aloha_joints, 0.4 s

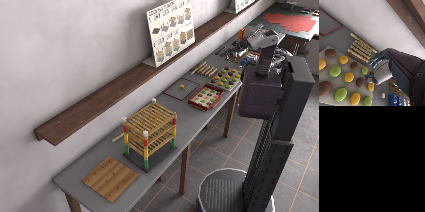R joints 98 136 -91 101 86 -58 -2, 150 -614 146, 0 1 -100, 83 -56 0, 30, tips 12 18 104, 20 61 105, 5 61 105, -8 33 56, -18 32 50. Torso joints 642. Base. Camera 304 1209 1090, 15 -78 -61, -98 -20 1
[1.711, 2.382, -1.593, 1.766, 1.509, -1.020, -0.030, 0.38, 0.012, 0.018, 0.104, 0.020, 0.061, 0.105, 0.005, 0.061, 0.105, -0.008, 0.033, 0.056, -0.018, 0.032, 0.050, 0.642, 0.000, 0.000, 0.000]

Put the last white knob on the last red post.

[1.764, 2.306, -1.675, 1.376, 1.456, -0.940, -0.028, 0.38, 0.013, 0.018, 0.104, 0.020, 0.061, 0.105, 0.005, 0.061, 0.105, -0.008, 0.033, 0.056, -0.018, 0.032, 0.049, 0.641, 0.000, 0.000, 0.000]
